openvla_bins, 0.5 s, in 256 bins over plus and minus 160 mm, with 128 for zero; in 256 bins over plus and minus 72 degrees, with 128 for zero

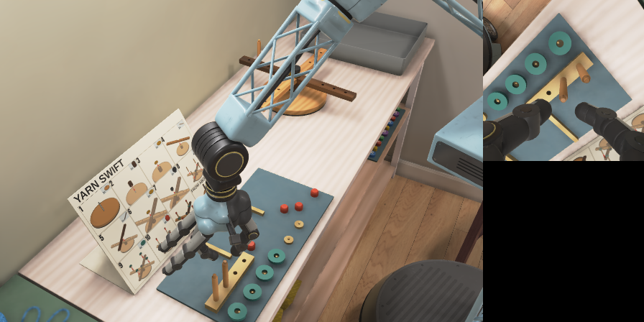R -37 191 1084, 1 75 66, -97 16 -17, 26, tips 0 -26 176, 30 123 158, 0 24 178, -30 124 157. Base. Camera 1006, -1 -76 -65

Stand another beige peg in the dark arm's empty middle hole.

127 135 135 128 128 128 44 128 128 128 128 128 128 128 128 128 128 128 128 128 128 128
